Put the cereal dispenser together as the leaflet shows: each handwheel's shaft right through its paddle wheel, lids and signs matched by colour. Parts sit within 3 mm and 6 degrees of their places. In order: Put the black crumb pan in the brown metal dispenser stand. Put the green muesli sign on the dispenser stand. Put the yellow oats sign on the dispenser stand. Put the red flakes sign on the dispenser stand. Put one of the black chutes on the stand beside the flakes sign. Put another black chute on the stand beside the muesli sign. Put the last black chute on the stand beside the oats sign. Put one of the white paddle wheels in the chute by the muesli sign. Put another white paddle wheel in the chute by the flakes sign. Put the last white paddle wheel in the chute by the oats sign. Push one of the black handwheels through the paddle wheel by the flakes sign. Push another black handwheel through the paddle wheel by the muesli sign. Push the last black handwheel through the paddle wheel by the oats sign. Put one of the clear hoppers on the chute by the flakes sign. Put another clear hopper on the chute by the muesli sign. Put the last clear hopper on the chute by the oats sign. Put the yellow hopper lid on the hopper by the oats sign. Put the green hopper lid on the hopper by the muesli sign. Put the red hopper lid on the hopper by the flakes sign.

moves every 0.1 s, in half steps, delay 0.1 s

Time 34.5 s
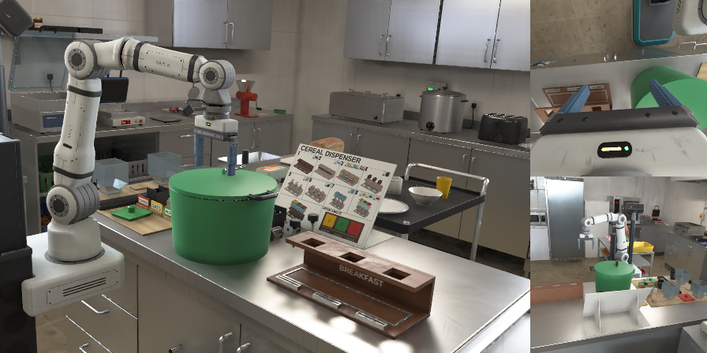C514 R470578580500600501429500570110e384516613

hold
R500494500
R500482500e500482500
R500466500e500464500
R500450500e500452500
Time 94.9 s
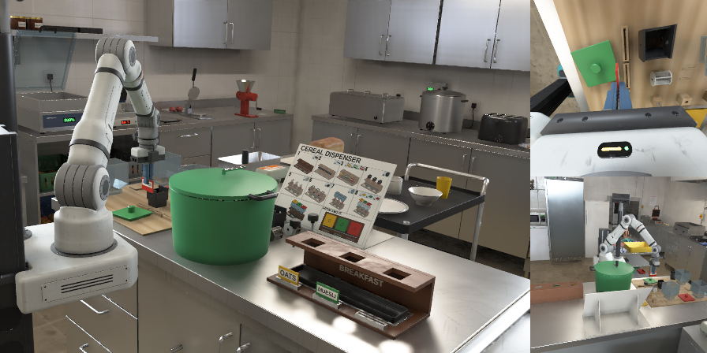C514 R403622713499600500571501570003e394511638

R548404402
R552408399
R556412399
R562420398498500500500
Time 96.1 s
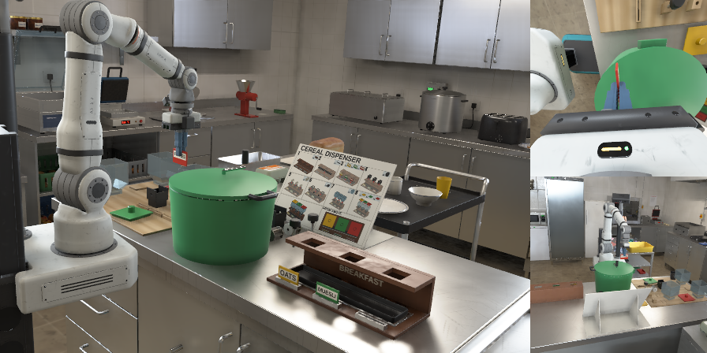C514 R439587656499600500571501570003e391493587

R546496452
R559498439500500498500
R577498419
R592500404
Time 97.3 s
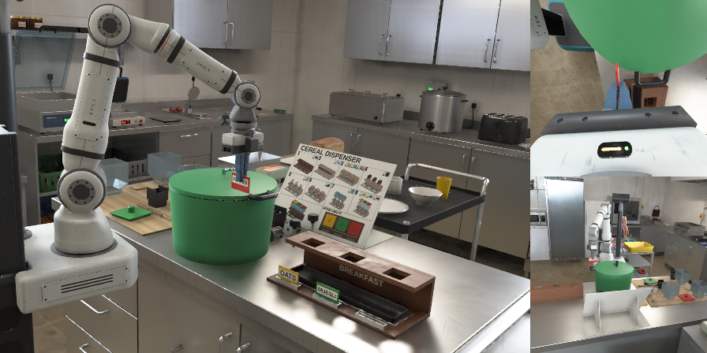C514 R492593604500600500571500571003e410496586

R604542407
R602546407
R603548409
R603550409
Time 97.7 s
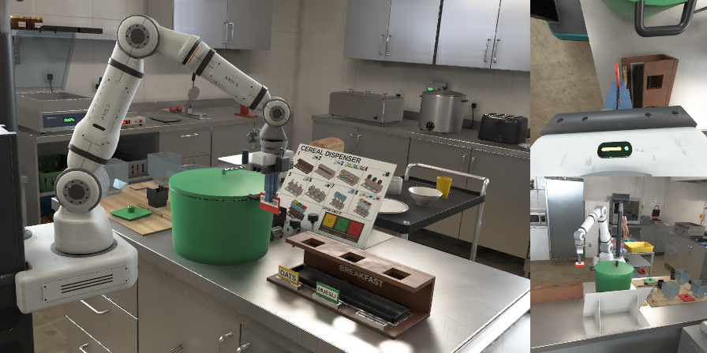C514 R512601585500600500571500571003e429502583

R601552411
R601556413
R601560413
R599564415
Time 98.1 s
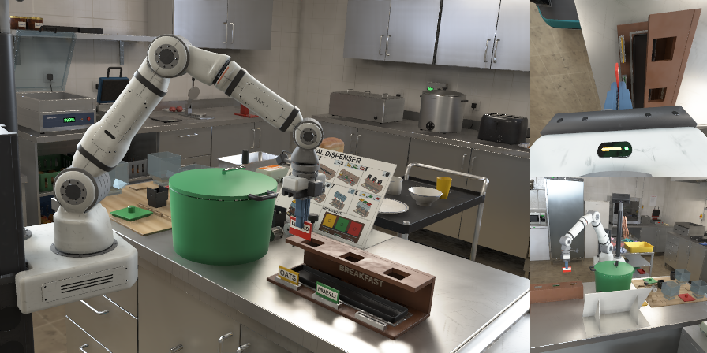C514 R531612568500600500571500571003e448514576

R599568415
R597570417
R597570419
R596568422500498498500
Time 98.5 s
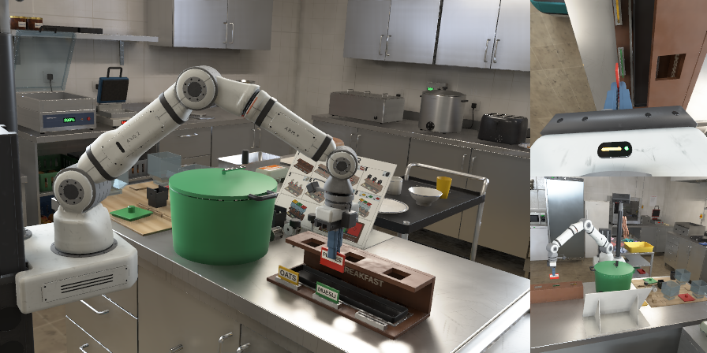C514 R550625551500600500571500571003e466532567

R586564428
R554542453
R523518482
hold
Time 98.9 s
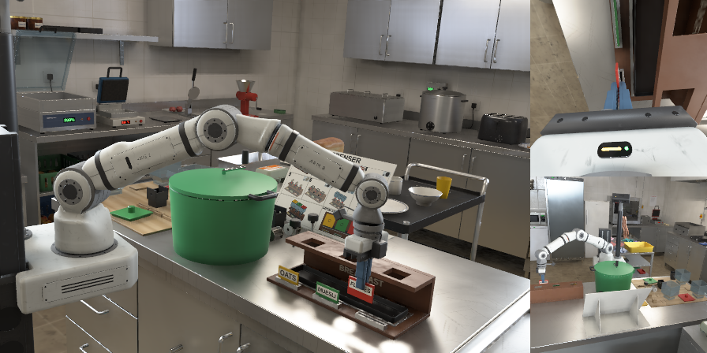C514 R562634541500600500570500571003e475549561

hold
hold
hold
R519516484
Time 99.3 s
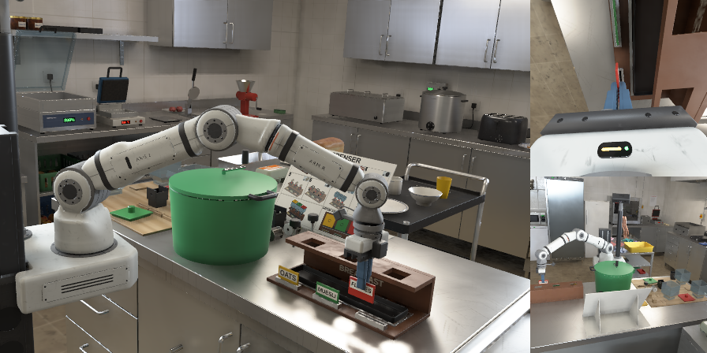C514 R562634541501600500570500571003e475548561

R536532471
R536542471
R521530484
R506516496
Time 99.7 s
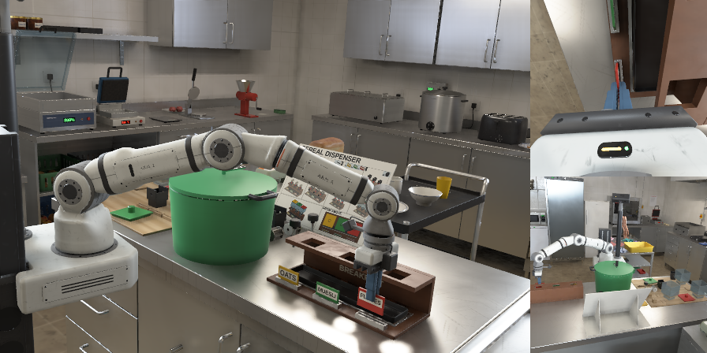C514 R568640536500600500570500571003e480561559

R502510498
R500508498
hold
hold
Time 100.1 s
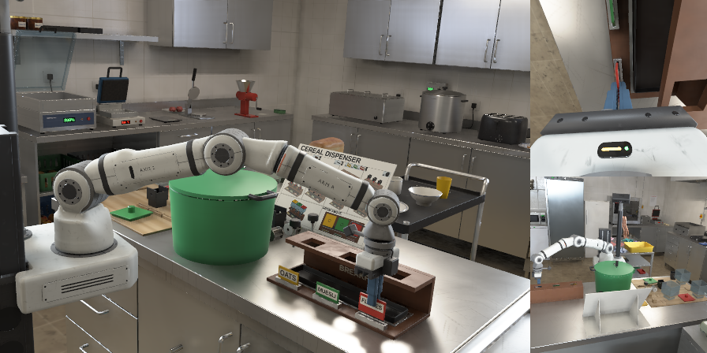C514 R568641536501600500570500571003e480561559

hold
hold
R502504500
R502506500
R502512500
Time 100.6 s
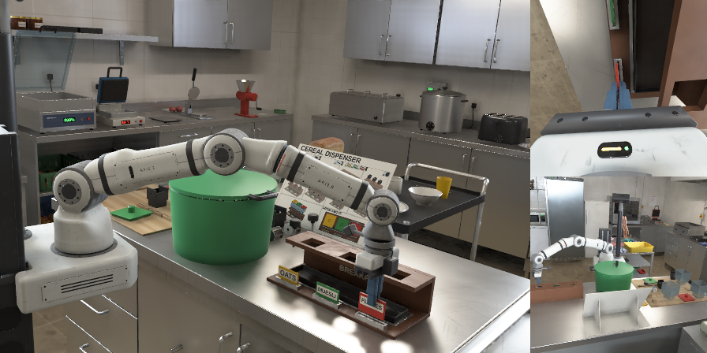C514 R568642536501600500570500571003e480562558

R502512500
R500520500
R500524500
hold
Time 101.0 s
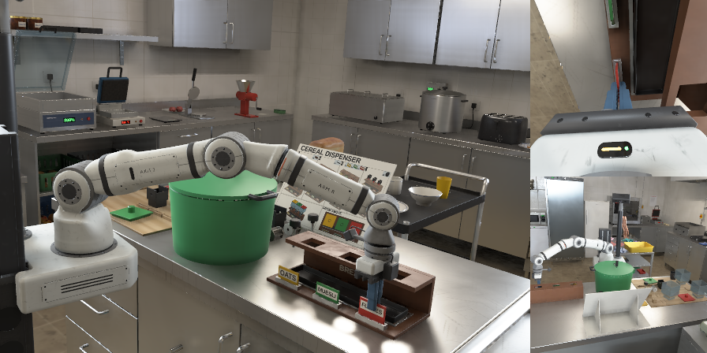C514 R568646536501600500570499571003e481564558

R500506500
hold
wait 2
R500500500500500500514
R500500500500500500510
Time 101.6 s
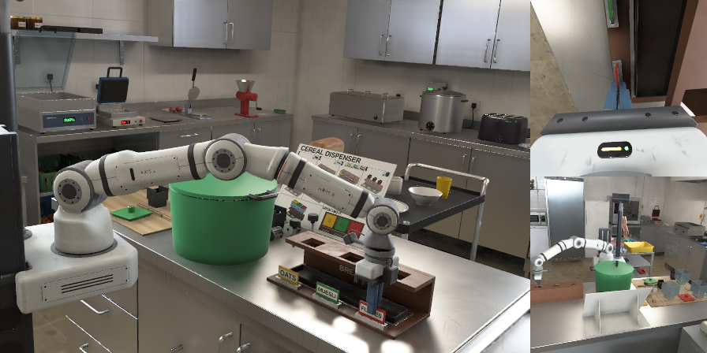C514 R568647536501600500570500571003e481565558

hold
hold
hold
hold
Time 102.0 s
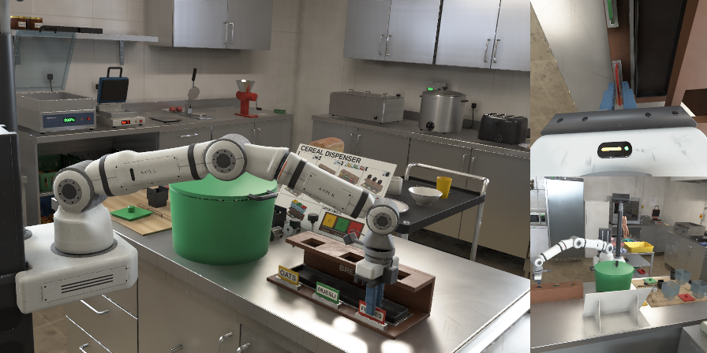C514 R569647536501600500570500571013e481565558

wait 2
R498480500
R494460501
R482444504500498496500
R467446511499498494500
R454446522497498490500
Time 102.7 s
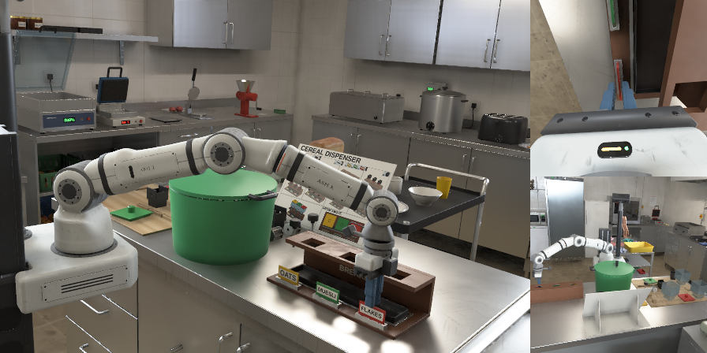C514 R566639537502600500570499572013e477554559

R445446539497500488540
R445446561495500488540
R449446583495500490540
R456448596495500492540
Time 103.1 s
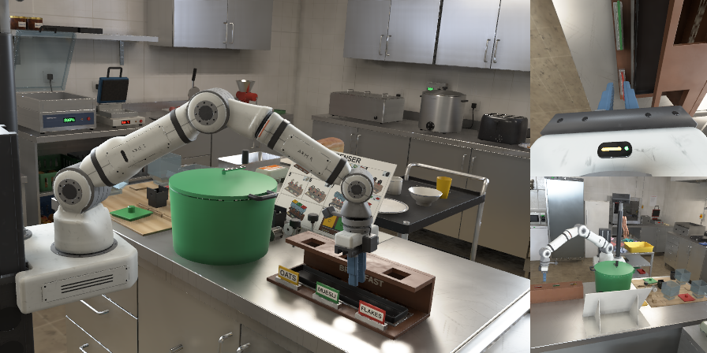C514 R556629546510599497569495572026e466532567

R461450602497500492540
R463452602497502492535
R465454603496502494500
R467456605496502494500
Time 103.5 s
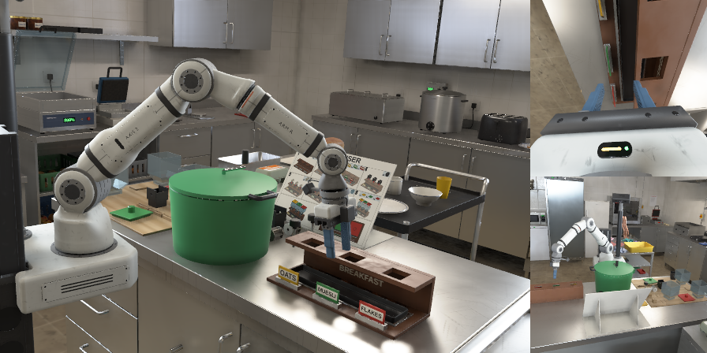C514 R548619566516599494570493571062e455519578

R469458607496500494500
R471460607496500494500
R471460607496500494500
R473466609496502494500
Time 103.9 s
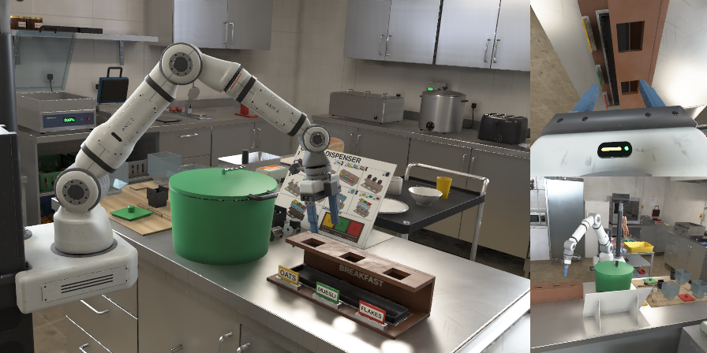C514 R542611587520597490570493571075e447512588

R473468611496500494500
R475472612496500494500
R480476614496500494500
R482480616494500497500
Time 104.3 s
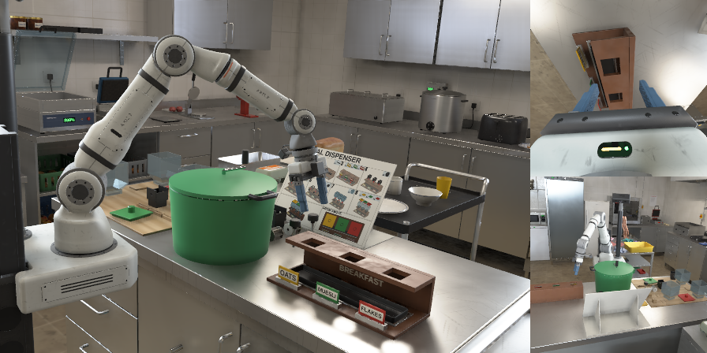C514 R537605609524596486570493571075e441510597

R484486616494498497500
R486490614494498497500
R489494607494498497500
R492498589494500497500
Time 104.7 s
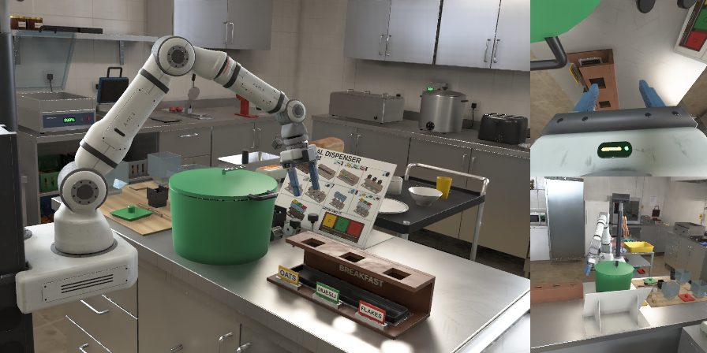C514 R534602632527595482569494572075e441512608

R494500571
R494502567496498498500
R494504575494498499500
R490510593494498499500
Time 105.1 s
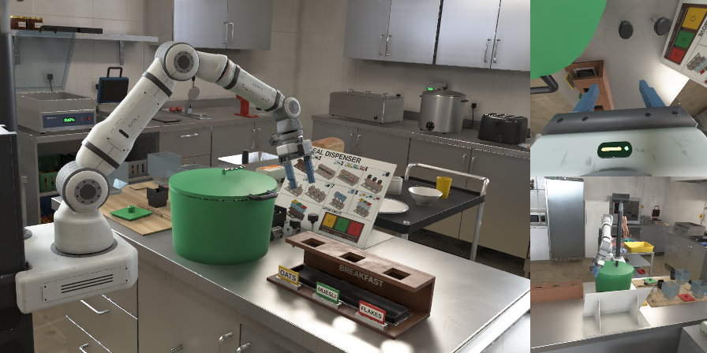C514 R532602647528594479569496573075e442516616

R487516607494498499500
R481522612494498497500
R475528611494500497500
R471538607496500498500
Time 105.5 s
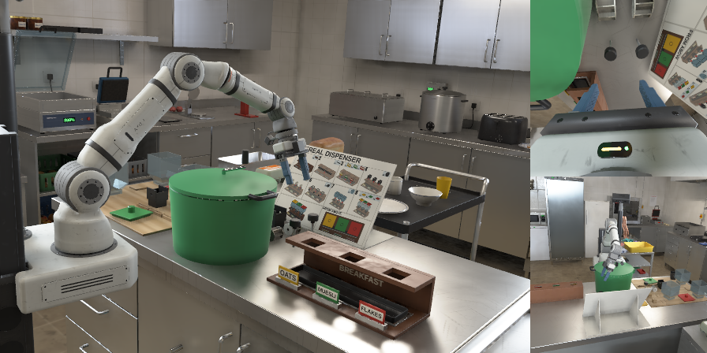C514 R530606668530592474568499573075e444525630

R467544603
R460554596498502500500
R454562590
R451568584500502498500
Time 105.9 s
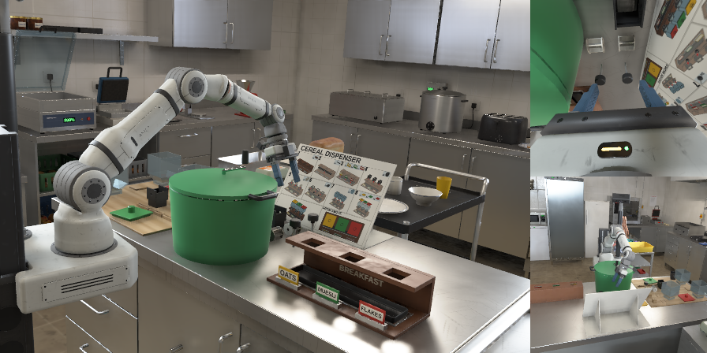C514 R523615688529591472569501572075e444536643

R452568578500502498500
R458562568500504500500
R465556555
R479542534
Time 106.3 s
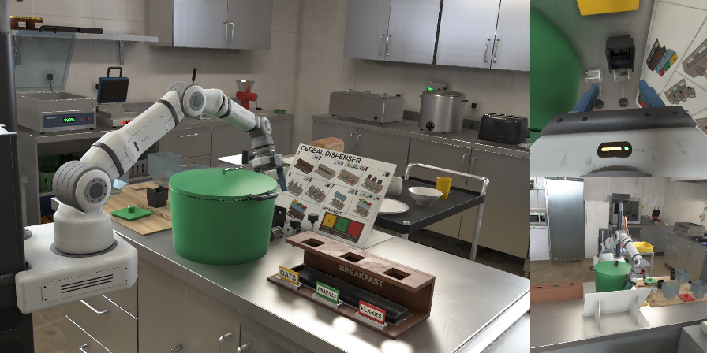C514 R515627702529591470570501571075e442545651

R489530517502500500500
R498516504
R500512500
hold
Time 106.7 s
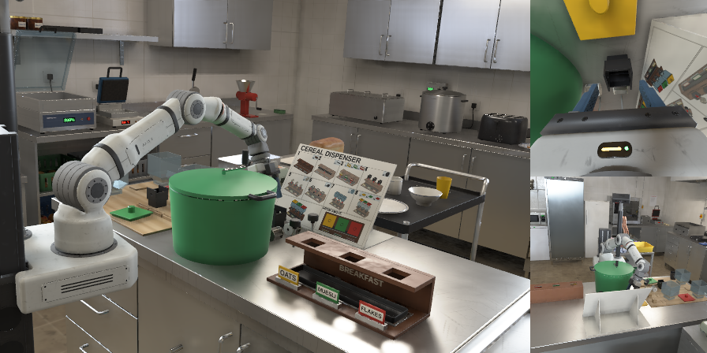C514 R512634707529591471571500571075e442550654

hold
hold
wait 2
R507516493
R513532487
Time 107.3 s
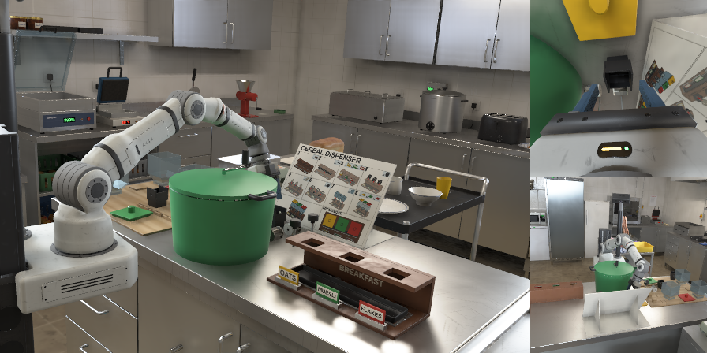C514 R512634707529591471570500571075e442550654

R515542485
R513538487
R511536487
R509530489
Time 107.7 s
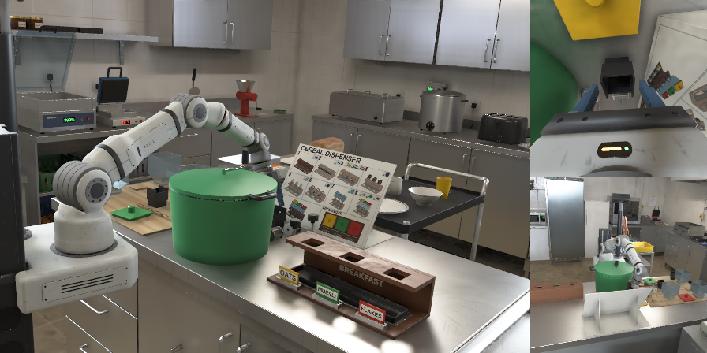C514 R515642704529591471570500571075e445554654

R505518494
hold
hold
R500500500500500500460
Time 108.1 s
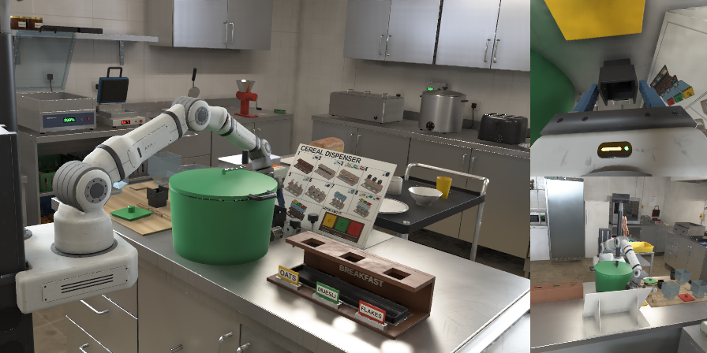C514 R516645703529591471571500571075e446555654

R500500500500500500460
R500500500500500500460
hold
R500498500500500500460
R500498500500500500460
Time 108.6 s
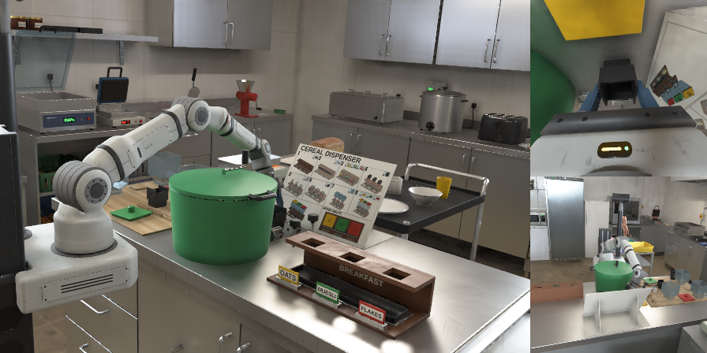C514 R516645703529591471571500571058e446555654

R500498500500500500490
R498500498500500500490
R498500498500500500490
hold
hold
